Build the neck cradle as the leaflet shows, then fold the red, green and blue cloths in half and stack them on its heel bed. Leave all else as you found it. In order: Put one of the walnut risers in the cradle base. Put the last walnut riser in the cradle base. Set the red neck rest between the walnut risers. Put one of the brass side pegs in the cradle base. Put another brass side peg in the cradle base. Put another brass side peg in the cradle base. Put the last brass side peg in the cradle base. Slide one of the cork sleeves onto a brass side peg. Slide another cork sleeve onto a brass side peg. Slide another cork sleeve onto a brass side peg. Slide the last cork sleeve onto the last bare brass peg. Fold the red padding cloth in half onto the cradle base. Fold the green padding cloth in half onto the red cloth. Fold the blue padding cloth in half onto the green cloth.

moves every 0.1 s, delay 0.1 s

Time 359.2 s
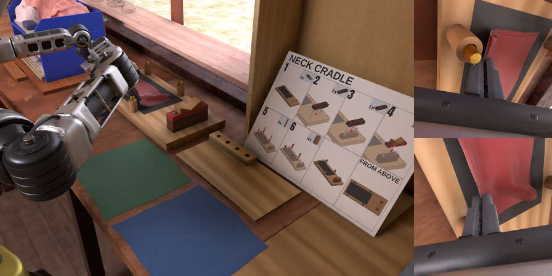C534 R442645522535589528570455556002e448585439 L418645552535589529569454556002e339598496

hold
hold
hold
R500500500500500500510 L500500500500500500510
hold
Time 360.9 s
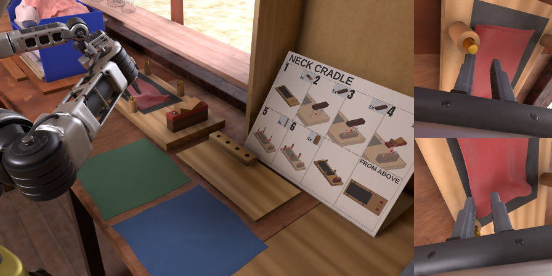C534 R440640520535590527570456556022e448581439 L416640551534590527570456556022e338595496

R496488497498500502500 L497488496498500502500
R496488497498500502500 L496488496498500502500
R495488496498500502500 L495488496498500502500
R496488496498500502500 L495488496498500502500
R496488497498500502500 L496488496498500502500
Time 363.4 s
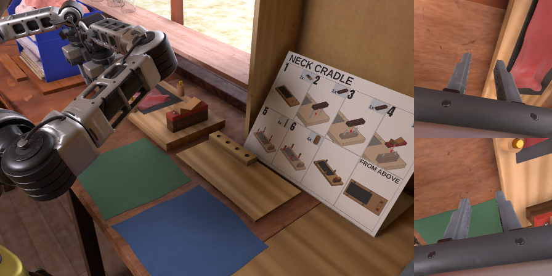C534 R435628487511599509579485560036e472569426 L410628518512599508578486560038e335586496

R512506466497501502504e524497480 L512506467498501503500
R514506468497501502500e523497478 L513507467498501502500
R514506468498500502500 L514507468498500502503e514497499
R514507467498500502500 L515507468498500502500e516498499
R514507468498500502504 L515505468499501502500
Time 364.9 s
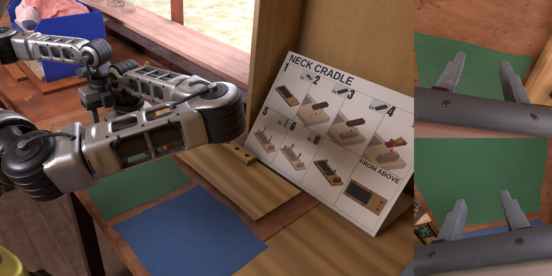C534 R456641433500600500581500559048e505578380 L433641464500600500580500560049e365590490

R510522480e505510480 L511523480
R509522484e505509481 L509522484
R506518488e503509487 L506518488
R504513491e501506492 L504512491
R502507495 L502507496
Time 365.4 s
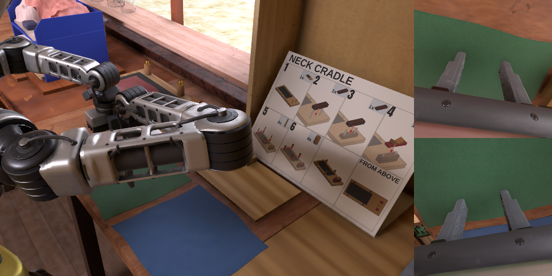C534 R460650425500600500580500559048e507582372 L437650456500600500580500560049e371594488

hold
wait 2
R501501500 L500501500
R501502501 L501502500
R501504501 L501504500
R500506500 L500505500
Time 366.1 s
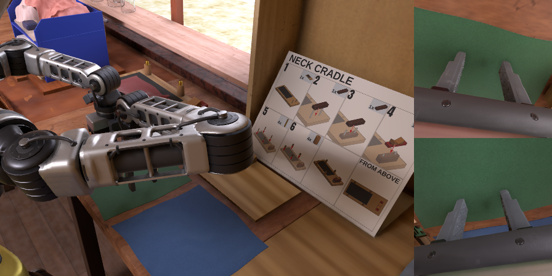C534 R461652424500600500580500559048e507583371 L437652456500600499580500560049e372596487

R500506500 L500506500
R500506500 L500506501
R501505501 L500505501
R500503501 L500504500501499500500
R500501500
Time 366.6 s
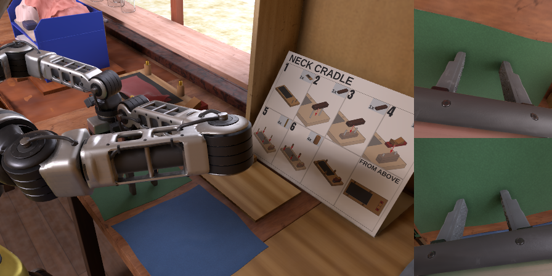C534 R461655424500600499580500559048e507584372 L437655456500600499580500559049e372597487

L500501499500500500500
L500500500
hold
hold
R500501500 L500501500
R500502500 L500502500
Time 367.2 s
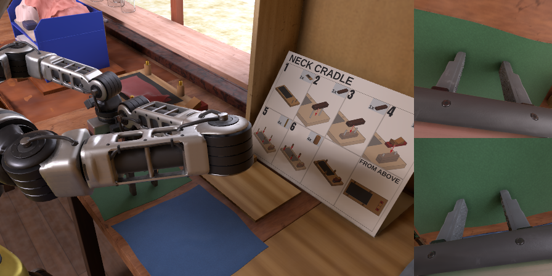C534 R461655424500600500580500559048e507584372 L437655456500600500580500560049e372597487

R500503500 L500504500
R500503500 L500504500
R500503500 L500504500
hold
hold
R500503500500499500496 L500504500500500500494
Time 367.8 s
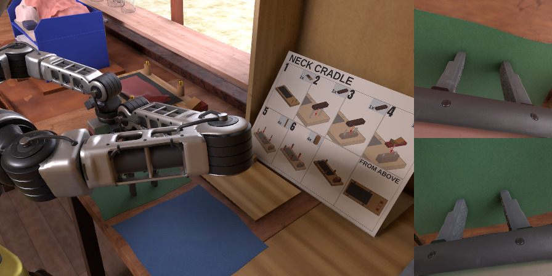C534 R461656424500600500580500559048e507585372 L437656456500600500580500560049e372597487

L500503500
R500502500500500500500
hold
R501502500500500500494 L500503501500500500495
hold
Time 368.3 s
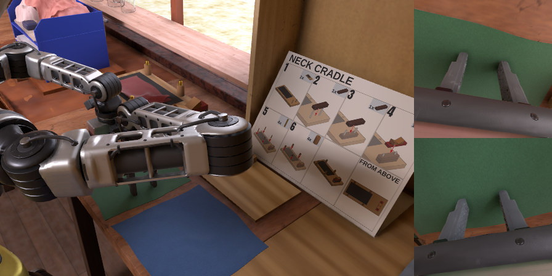C534 R461656424500600500580500560039e507585372 L437656456500600500580500560039e372597487

R501502500500500500495 L500503501500500500494
hold
R500503500500501500494 L500503500500500500495
hold
R500503500500500500495 L500503500500500500494
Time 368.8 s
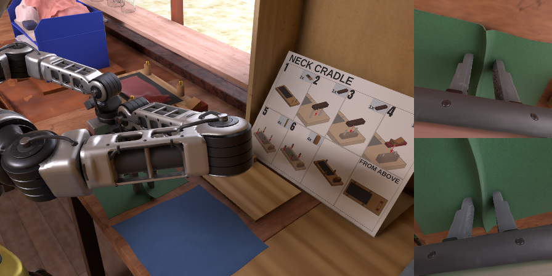C534 R461656424500600500580500559028e507585372 L437656456500600500580500560029e372597487

R500502500
R501502500499500500495 L501503501500500500495
hold
R501503500500500500494 L500503500500500500495
hold
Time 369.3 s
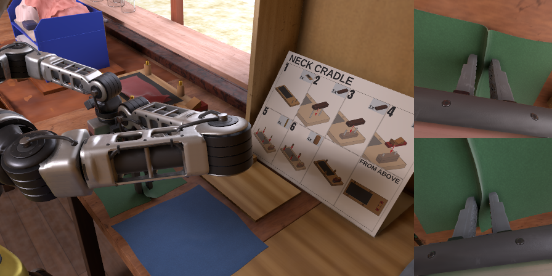C534 R461656424500600500580500560014e507585372 L437656456500600500580500560014e372597487

R500503499500500500496 L500503500500500501495
hold
R500502500499500500495 L500503501500500500495
R500503500499500500495 L500504500500500500495
R501503500500500500500
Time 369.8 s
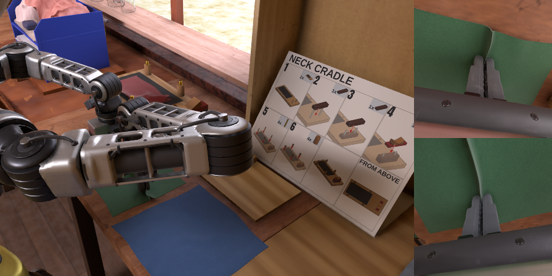C534 R461656424500600500580500560002e507585372 L437656456500600500580500560002e372597487

L500503500
hold
hold
L500504500
hold
hold
hold
L500503500
hold
hold
L500504500
hold
hold
hold
hold
L500503500
hold
hold
L500504500
hold
hold
hold
hold
L500503500
hold
L500504500
hold
hold
hold
L500503500
hold
L500504500
hold
hold
hold
hold
L500503500
hold
hold
L500504500
hold
hold
hold
hold
hold
L500503500
hold
L500504500
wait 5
R500502500 L500502500
R500501500 L500501501
R500499500 L500500501
R500497500 L500497501
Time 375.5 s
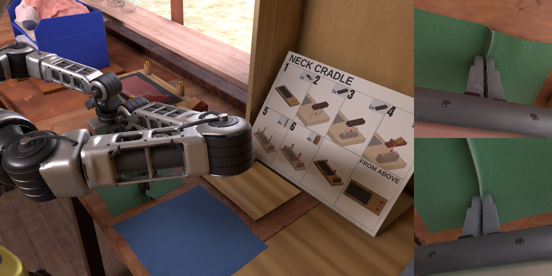C534 R461656424500600500580500560002e507585372 L437656456500600500580500560002e372597487

R500495500 L500495500
R500493500 L500493500
R500490500 L500490500
R500488500 L500487500
R500487500 L500487500
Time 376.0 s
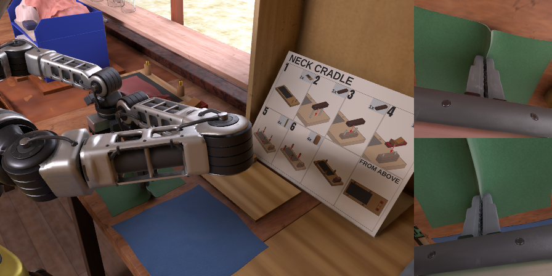C534 R461651424500600500580500560002e507583371 L437651456500600500580500560002e372595487

R500487500 L500487501
R500487501 L499488501
R500488501 L500488501
R500488500 L500487500
R501488500 L500487500
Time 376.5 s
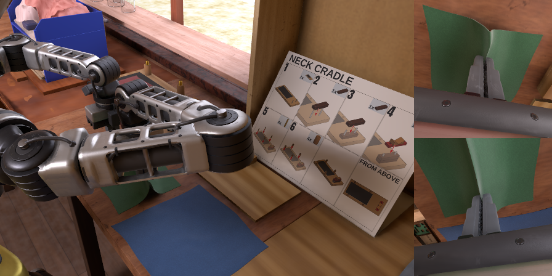C534 R461645425500600500580500560002e507581370 L437645456500600500580500560002e372592487

R500487500 L500488500
R500487501 L500488501
R500488500 L500487500
R500488500 L500487500
R500488500 L500488501
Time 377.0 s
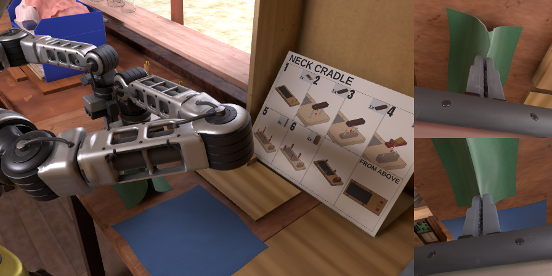C534 R461638425500600500580500560002e507579369 L437638456500600500580500560002e372589487

R500487500 L500488501
R500487501e498492500 L499487501
R500488501e498491500 L499487500
R500488500 L500488500
R500487500 L501488500
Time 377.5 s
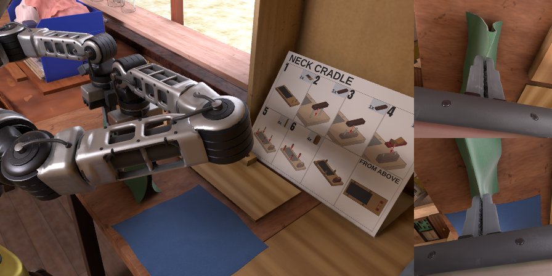C534 R461631425500600500580500560002e506575369 L437631457500600500580500560002e372585487

R500487500 L500487501
R500488500 L499487501
R500488500 L500488501
R500488501 L500488500e499487498
R500487501 L500487500e498484498
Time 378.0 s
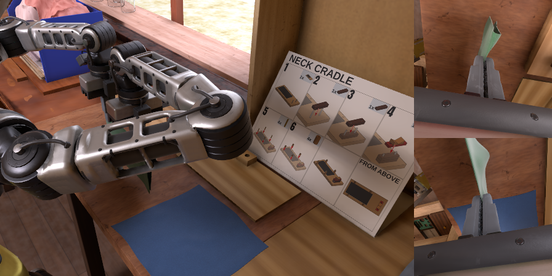C534 R461624425500600500580500560002e505573369 L437624457500600500580500560002e372580486

R500487500 L500487501e498486498
R500488500 L500489501e499490498
R500490500 L500490501
R500492500 L500492500
R500495500 L500494500
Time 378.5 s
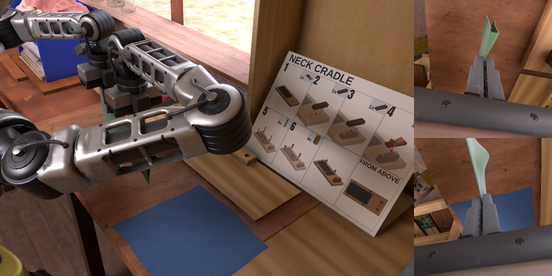C534 R461618425500600500580500560002e505570369 L437618457500600500580500560002e372574485

R500498500
R500499500
hold
hold
hold
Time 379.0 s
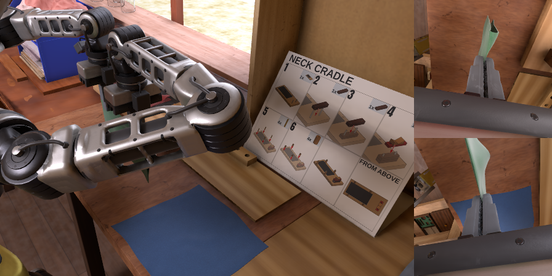C534 R461617425500600500580500560002e505570369 L437617457500600500580500560002e372574485

hold
hold
hold
hold
L499500501
R499500503 L498499503
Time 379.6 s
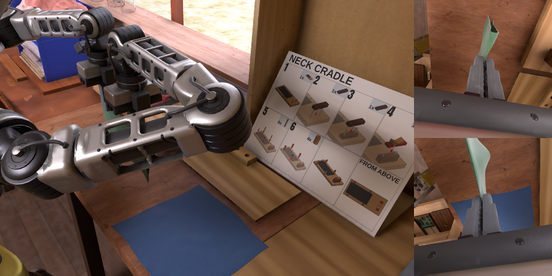C534 R461617425500600500580500560002e505570369 L437617457500600500580500560002e372574485

R497499507 L496498507501500499500
R494498512501500499500 L494498512
R492497515 L492497515501500499500
R491496517501500498500 L490496517502500499500
R490496519502500498500 L489496518502500498500
